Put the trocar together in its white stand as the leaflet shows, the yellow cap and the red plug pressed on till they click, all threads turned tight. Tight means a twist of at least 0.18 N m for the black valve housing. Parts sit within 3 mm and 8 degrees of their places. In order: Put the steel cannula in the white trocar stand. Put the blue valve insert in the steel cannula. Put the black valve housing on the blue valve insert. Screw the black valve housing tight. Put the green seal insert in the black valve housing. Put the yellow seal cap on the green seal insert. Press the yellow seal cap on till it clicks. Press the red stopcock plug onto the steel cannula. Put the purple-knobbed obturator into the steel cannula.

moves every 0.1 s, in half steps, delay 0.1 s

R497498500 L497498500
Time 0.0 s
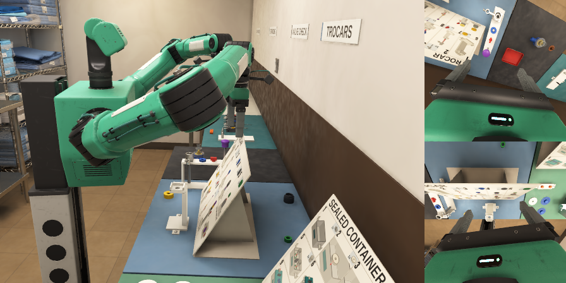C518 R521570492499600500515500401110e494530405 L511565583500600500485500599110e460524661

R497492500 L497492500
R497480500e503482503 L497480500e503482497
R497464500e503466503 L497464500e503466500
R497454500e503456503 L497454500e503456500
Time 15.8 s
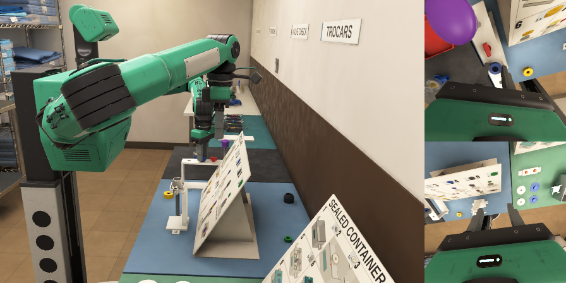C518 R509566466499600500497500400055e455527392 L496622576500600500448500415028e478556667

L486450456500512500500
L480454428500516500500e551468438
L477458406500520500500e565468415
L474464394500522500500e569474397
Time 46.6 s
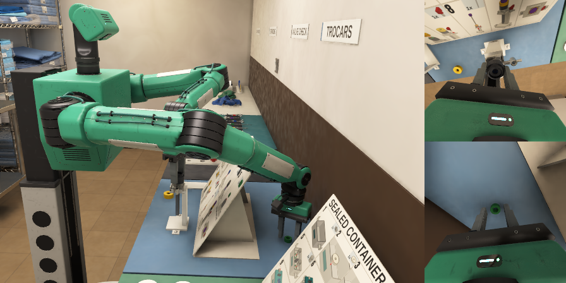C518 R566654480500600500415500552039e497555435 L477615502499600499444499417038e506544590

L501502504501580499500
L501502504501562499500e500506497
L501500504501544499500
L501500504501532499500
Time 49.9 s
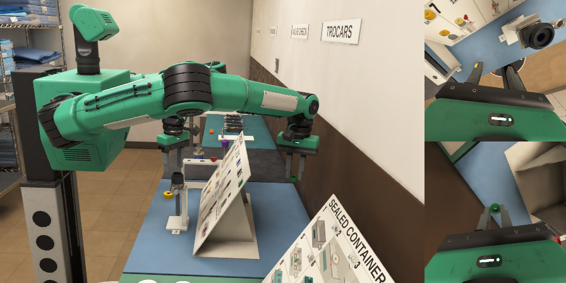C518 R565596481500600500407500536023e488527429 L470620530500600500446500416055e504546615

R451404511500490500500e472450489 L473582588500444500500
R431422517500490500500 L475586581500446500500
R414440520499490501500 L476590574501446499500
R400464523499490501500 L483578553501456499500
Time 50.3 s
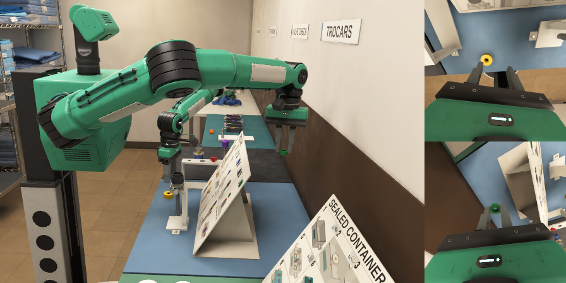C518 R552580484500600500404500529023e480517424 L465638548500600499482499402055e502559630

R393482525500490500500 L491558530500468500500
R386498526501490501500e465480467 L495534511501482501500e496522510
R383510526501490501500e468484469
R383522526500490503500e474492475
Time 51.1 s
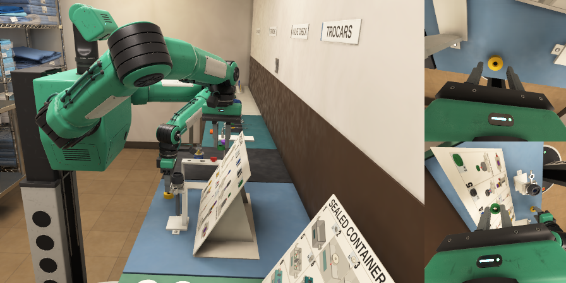C518 R506586495500600500401500513023e468511413 L464646551500600500497500400055e500565633

R389552526499490501500e504502504
R392558526501488501500e510502513
R399560524501488501500
R418554518501490501500
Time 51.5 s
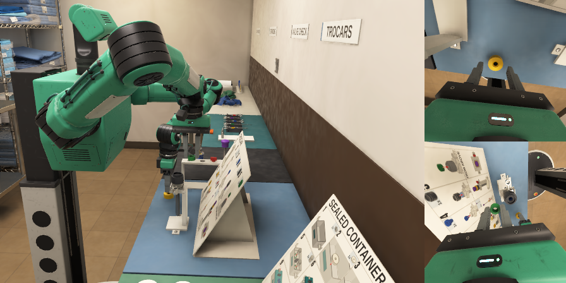C518 R484597500500600500400500505023e469511415 L464646552500600500497500400055e500565633

R446540512
R475524506
R490508502500498500500
hold
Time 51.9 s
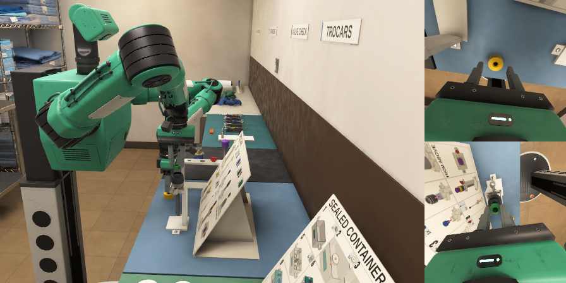C518 R477603502500600500400500503023e472512417 L464647552499600500497500400055e500565633

hold
R499498501
hold
hold
R499500501
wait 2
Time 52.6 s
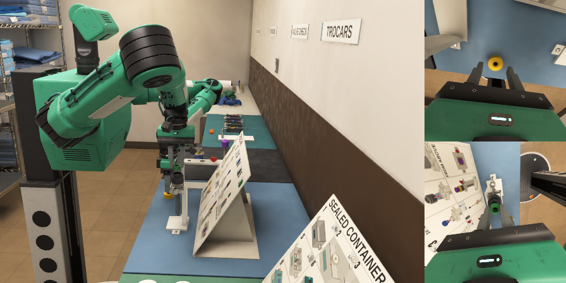C518 R478603502500600500400500502023e472512417 L464647551500600500497500400055e500565633

R500512503 L496512499
R501524504 L494528497
R501528504 L496538499
R500522503e511506508 L497536500
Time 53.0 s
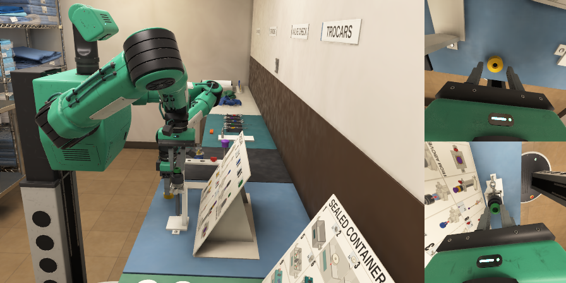C518 R478607502500600500400500502023e475514418 L464651551499600500497500400055e500569632

R499512501 L497524500
hold
R497500500
L499498501
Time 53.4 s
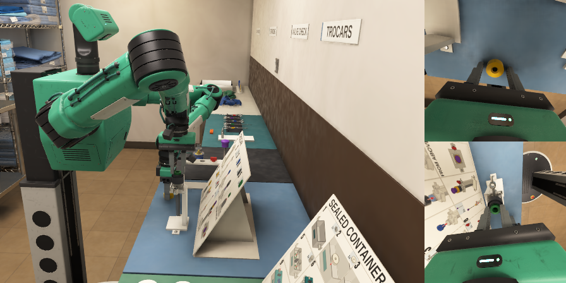C518 R478609503500600500400500502023e476514419 L464655551500600500497500400055e500571631

R497500500500500500513 L499498501499500499460
L499498501499500499460
L497498500500500500460
L497498500500500500490
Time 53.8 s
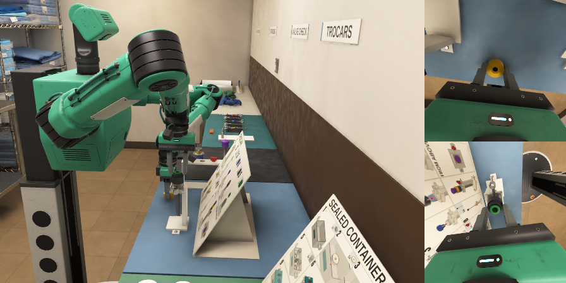C518 R478609503500600500400500502036e476514419 L464655551500600499497499400038e500571632

R499496501 L499498499500500500490
R499486501 L499492501500500500490
R499472501 L499482499501496499500
R507454504 L501462493501482499500
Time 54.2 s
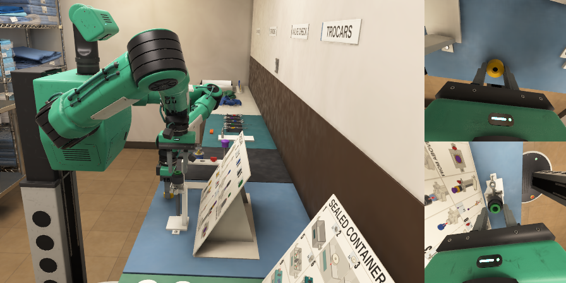C518 R478607503500600500400500502036e474513419 L464653551500600500498500400038e500570632

R520440511 L504442482500464500500
R543428522e489476509 L509424464500446500500
R561422531e498474523 L515414450500434500500
R574420538 L517410439500428500500
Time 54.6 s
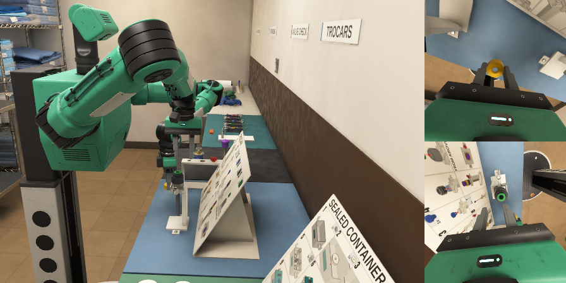C518 R486593507500600500400500502036e472508420 L466639544500600500533500406038e502564628

R583422541 L520410433500426500500
R586426544 L520414427500424500500
R589430546 L521416426500424500500e512452436
R591434546 L521418423500426500500e509446436
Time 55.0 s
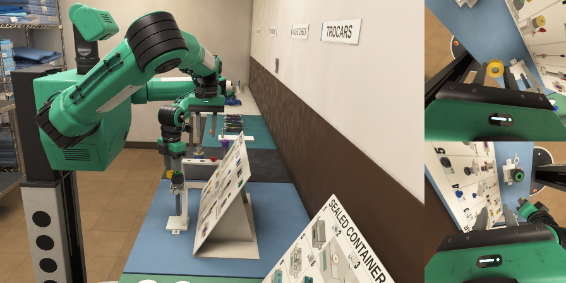C518 R505577515499600500400499502036e476506429 L470621530500600500577500436038e505555615

R593438548e527492565 L523420422500426500500
R591448546e528496569 L523426419500424500500
R586458544 L524432418499426499500
R557478530 L523450422499434499500
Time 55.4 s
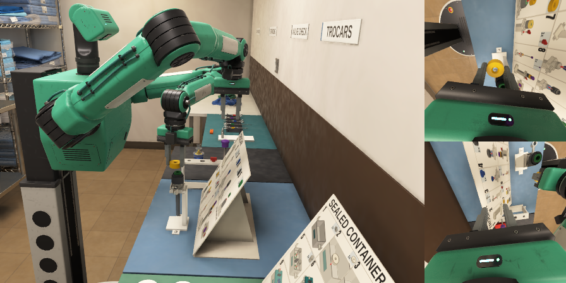C518 R524566524499600500400499502036e481505442 L475605513500600500599500484038e506544600

R527496515 L517468430499446499500
L510492455500462500500
L504508479500478500500
L499510496499490499500
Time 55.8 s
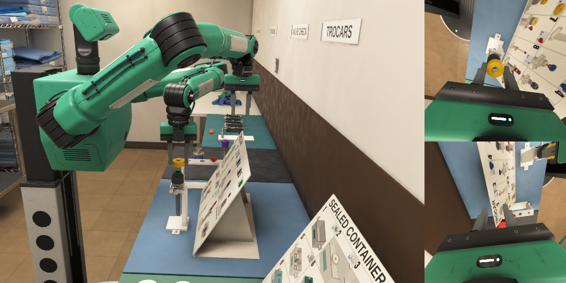C518 R528566526500600500400500502036e483505445 L478602502500600501599500514038e505542592

hold
L499500504
hold
hold
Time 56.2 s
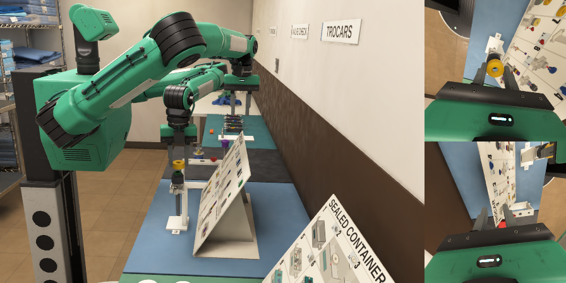C518 R528566526500600500400500502036e483505445 L478603503501600500599500515038e505542592

hold
hold
R496498501
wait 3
L494508497
L493516493
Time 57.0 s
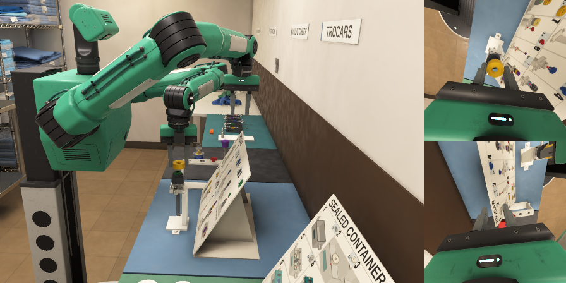C518 R527566526500600500400500502036e483505445 L478604502501600500599499515038e505543591

L493520493
L496516499
L497518500
L499520501
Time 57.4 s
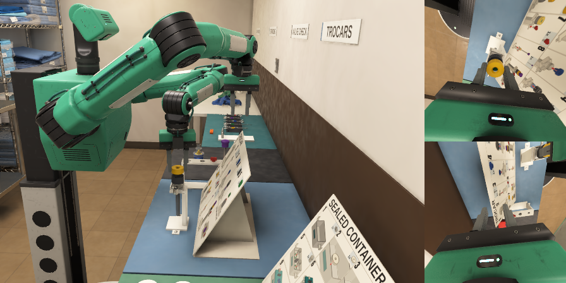C518 R527566526500600500400500502036e483505445 L477608501501600500599499515038e506545590

L497520500
L497516500
L497520500
L497524500
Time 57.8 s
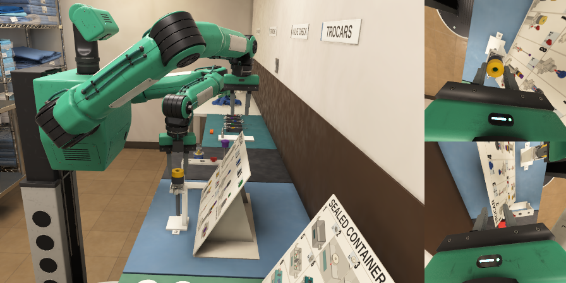C518 R527566526500600500400500502036e483505445 L477610501501600499599499515038e506546590

L499522501
L499512501
L499504501
L499496501
L499494501
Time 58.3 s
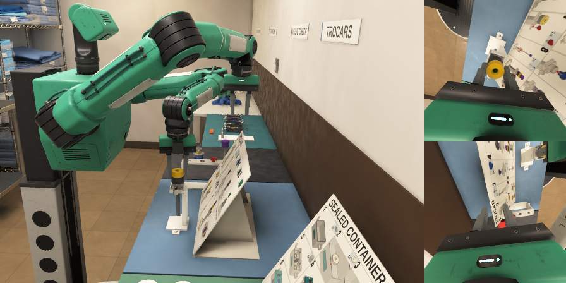C518 R527566526500600500400500502036e483505445 L477611501500600500599500515038e506547590

hold
hold
hold
L497498500500500500514
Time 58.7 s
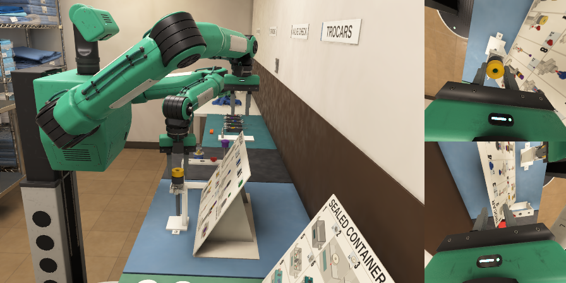C518 R527566526500600500400500502036e483505445 L477610501501600500599500515038e506547590

hold
hold
hold
L497494503
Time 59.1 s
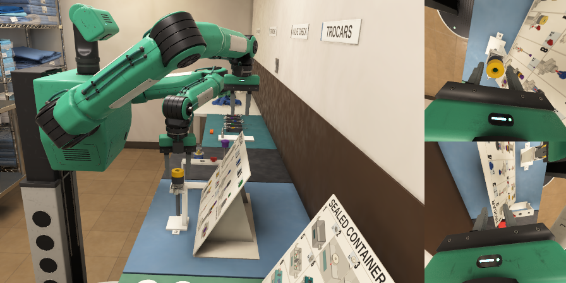C518 R527566526500600500400500502036e483505445 L477610501500600500599500515052e506547590

L497474503
L499458501e496472504
L499466501e497480506
Le499492504
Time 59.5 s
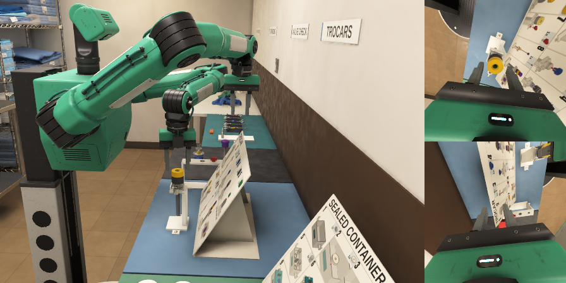C518 R527566526500600500400500502036e483505445 L477604501501600500599499515052e505543590

hold
L499498501
L497498500500500500460
L497498500500500500460
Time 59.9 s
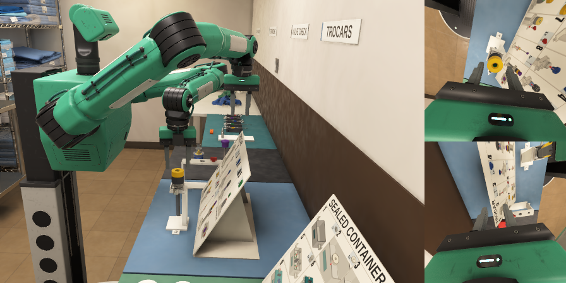C518 R527566526500600500400500502036e483505445 L477604501500600500599500515042e505542590

L497498500499500499460
L497500503499500499479
hold
hold
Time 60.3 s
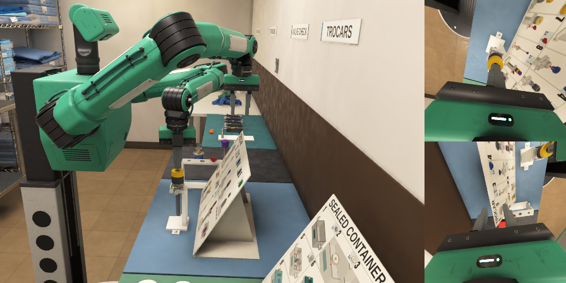C518 R527566526500600500400500502036e483505445 L477604502501600499599499515000e505542590

hold
L497506500
L497514500
L497520500
L499522501
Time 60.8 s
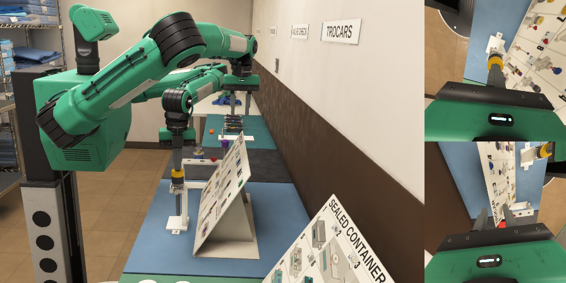C518 R527566526500600500400500502036e483505445 L477606501501600499599499515000e505544590

L499526501
L499534501
L499534501
L499532501
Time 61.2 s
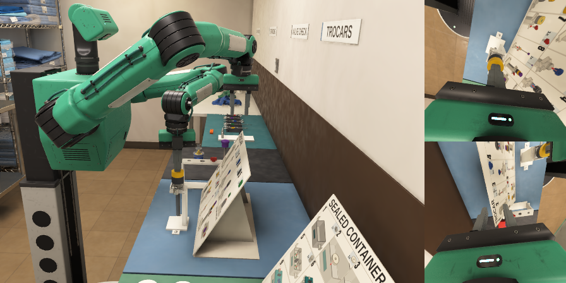C518 R527566526500600500400500502036e483505445 L477607501501600499599499515000e506544590

L499514501
L499496501
L499492501
hold
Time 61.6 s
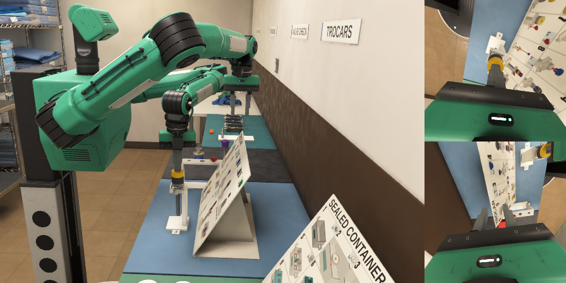C518 R528566526500600500400500502036e483506445 L477606501500600500599500515000e505544590

hold
L496496501
hold
hold
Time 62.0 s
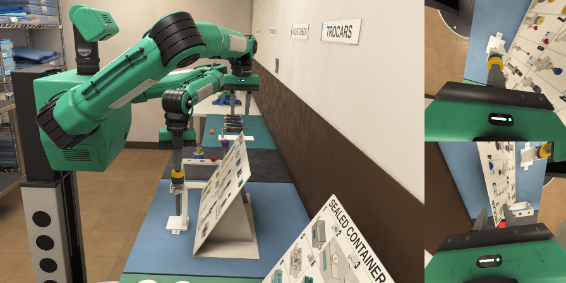C518 R527566526500600500400500502036e483505445 L477606502501600499599499515000e505544590

L500498500
hold
hold
L497500500
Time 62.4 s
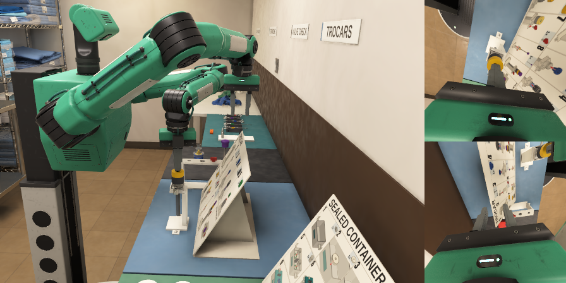C518 R527566526500600500400500502036e483505445 L477606501501600499599499515000e505544590

hold
hold
R497498500500500500493 L499498501500500500540
L499498501500500500540
L499498501500500500540
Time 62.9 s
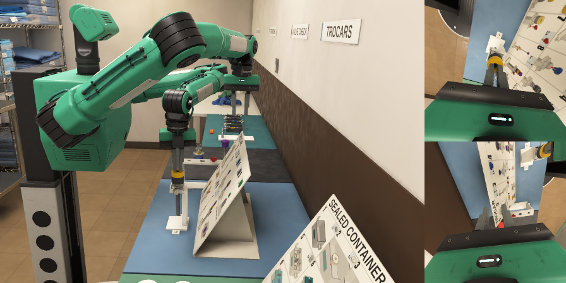C518 R527566526500600500400500502029e483505445 L477606501501600499599499515029e505544590

L499500501500500500522
hold
hold
L496488501
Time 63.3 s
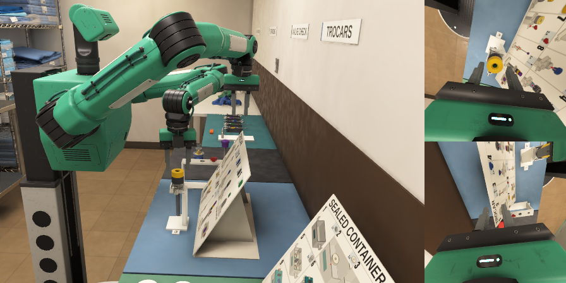C518 R527566526500600500400500502029e483505445 L477606501501600500599500515051e505544590

L496468501
L496446501496486504500
L496432501487462510500
L492420506481440517500e497478555
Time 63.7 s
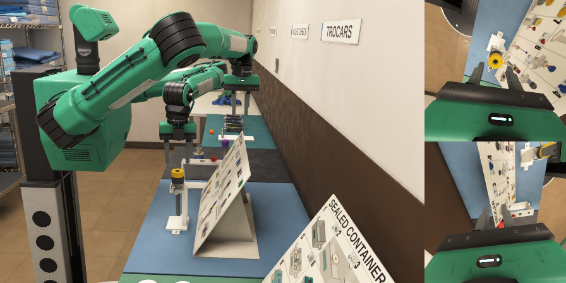C518 R527566526500600500400500502029e483505445 L477596501498600496596504527051e505540593

L486406512476424524500e494476569
R493498516500494500500 L482396519478416532500e492478581
R484498534500482500500 L479396527479416539500e486482587
R471500561500466500500 L478396534482416544500
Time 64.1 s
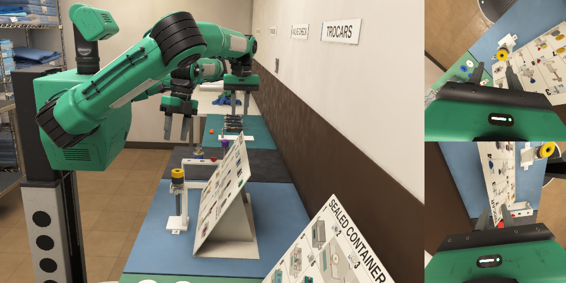C518 R526566529500600500400500497029e483505447 L474576504485596475564529572051e503535609

R461506587499450499500 L475398540484418548500
R455516604499440499500 L473400546488420553500
R454528606500438500500e528520583 L471404550491422558500
R457540600501438501500e527526582 L468410553494426564500
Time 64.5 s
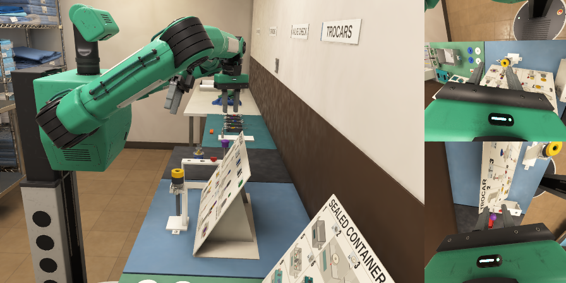C518 R518569548500600500409500458029e488508461 L469555514472584454500548587051e497532629

R459552591500438500500 L467414557497430567500
R462568580500440500500 L464422563498436568500e447506604
R465578571500440500500 L463432567500442569500e438510607
R470588560501440501500 L464456566501450568500
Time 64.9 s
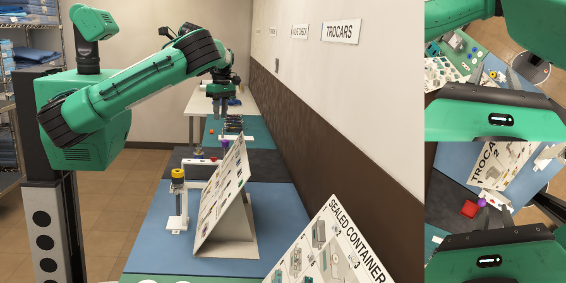C518 R511583566500600499436499423029e493516476 L462539527461567436440534572051e486532651

R477598547501438501500 L470488557503460561500
R484606534503438500500 L477516539504470551500
R488610521501438499500e522570529 L486530517505476541500
R492600511500446500500e516562524 L493526502503486528500
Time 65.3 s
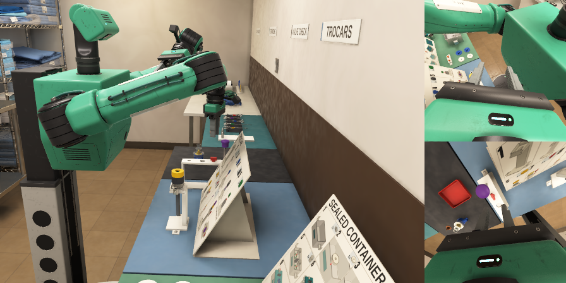C518 R508605575500600500475500403029e499530484 L458540537456552427416505554051e477539665

R493580504500456500500 L496514496502494513500
R497550500501472499500
R496520499501488499500
hold
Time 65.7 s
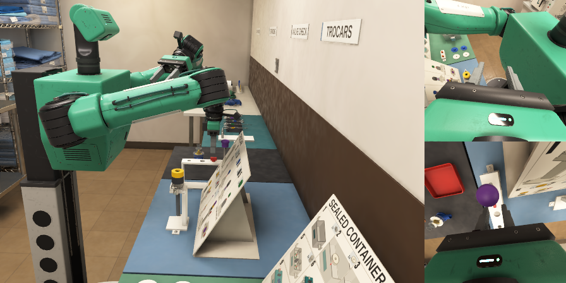C518 R507617576500600500497500400029e500538486 L458542536455550426415500552051e476541666

R497498497500500500500
hold
hold
hold
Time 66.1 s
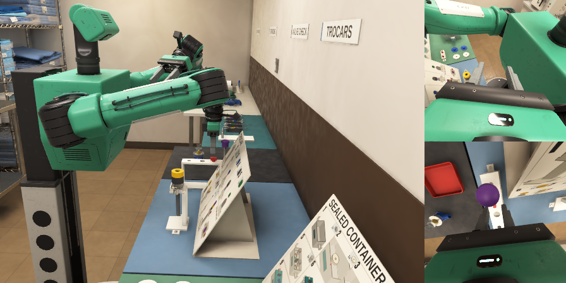C518 R507617576500600500497500400029e500538486 L458542537455550426415500552051e476541666

hold
R499498496 L496500496
hold
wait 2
R501516501 L496498496
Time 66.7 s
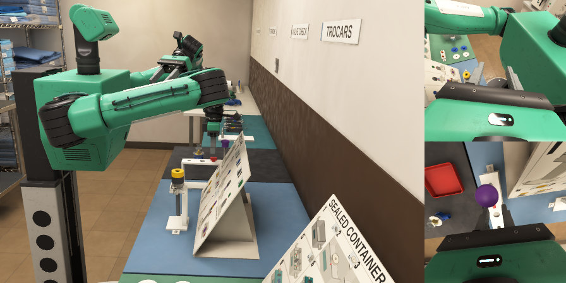C518 R507617575500600500497500400029e500538486 L458542536455550426415500552051e476541666

R503532503500502500500
R501540501
R500534500
R499520499
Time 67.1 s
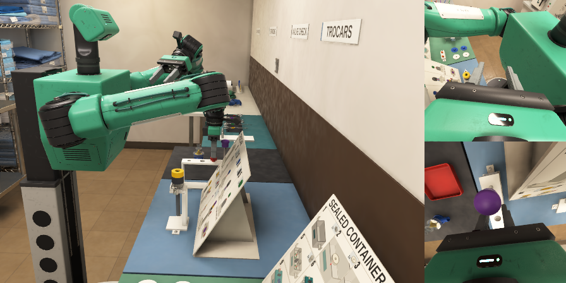C518 R508623576500600500496500400029e501542488 L458542536455550426415500552051e476540666

hold
hold
R497498497500500500471 L497498497500500500460
R499498499 L499500499500500500460
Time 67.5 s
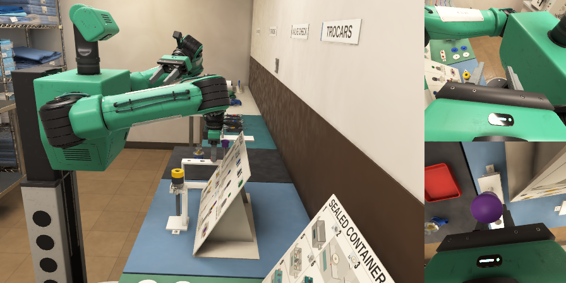C518 R508625576500600500496500400021e501543488 L457542536455550426415500552044e476540666

L499500499500500500460
L497498497500500500478
L497498497
hold
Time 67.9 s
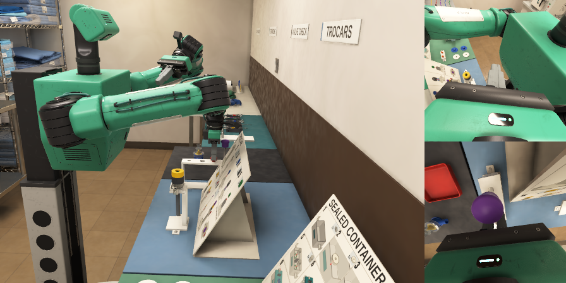C518 R508625576500600500496500400007e501543488 L458542536455550426415500552000e476541666

R497494497
R497476497
R496458493
R487448473
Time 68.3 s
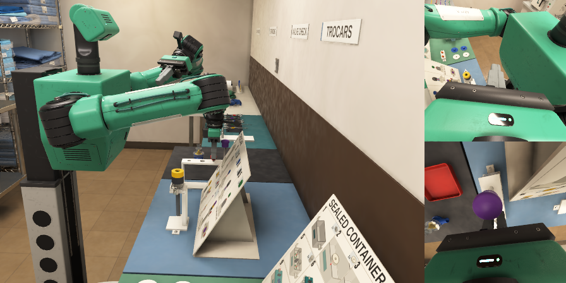C518 R508621576500600500496500400007e501540487 L458542536455550426415500552000e476541666

R478446448
R473446418e496456421
R473450399e493456401
R475456384e488464388
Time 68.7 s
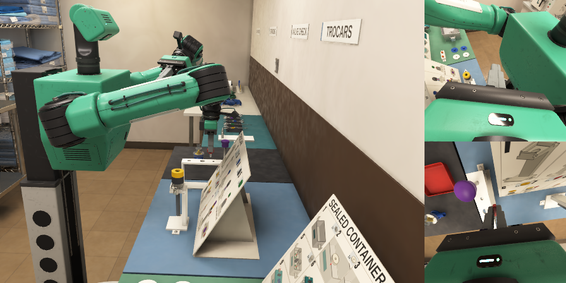C518 R503610561500600500496500400007e500531471 L458542536455550426415500552000e476541666

R481464379e482476383
R485474374e477484377
R485480372e469490376 L499500496
R483486370e461496373 L504516487
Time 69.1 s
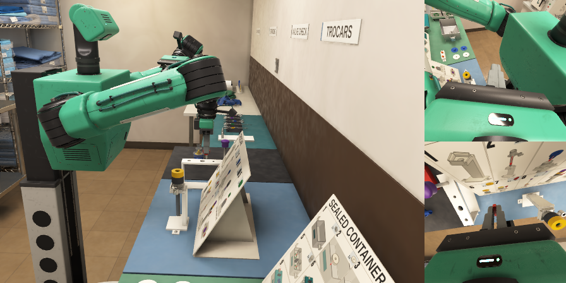C518 R500605536500600500496500400007e495527446 L458542536455550426415500552000e476541666

R483490370e452502374 L512538479
R481496370499498501500e445508375 L525564466
R476502372e438514377 L533582457
R467506376e431518384 L536594451
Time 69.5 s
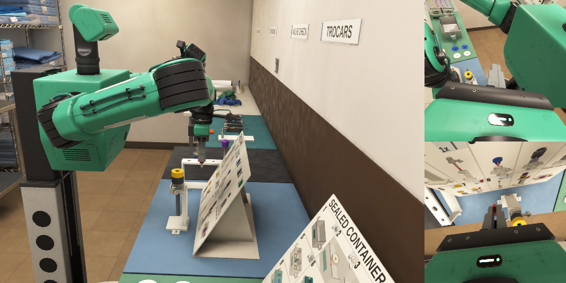C518 R496604510500600500497500400007e483528420 L463554530455550426415500552000e481545662

R456510388e427520394 L536594451
R439514411e433520414 L534594453
R427514435e444518435 L535594456
R432512467e468508467 L535594458
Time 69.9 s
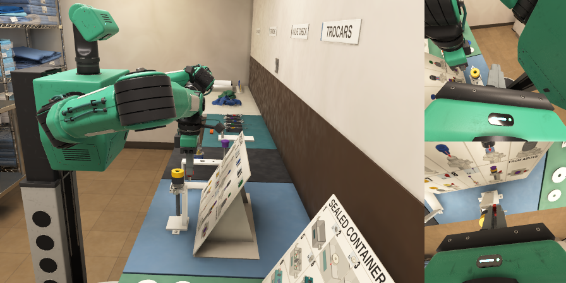C518 R484606490500600500497500400007e469532401 L471574520454550426415500552000e489555653

R446508492 L536596460
R469504503 L536596460
R487500504500500500500 L532592464
R496498501 L521572473e514538474
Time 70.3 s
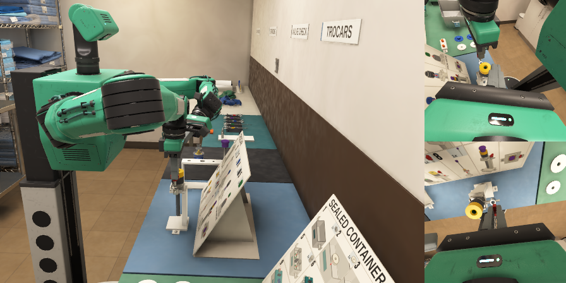C518 R477608489500600500497500400007e468532400 L478594511454550426415500552000e495566645

L511552483e508522483
L503524494e503512494
hold
hold
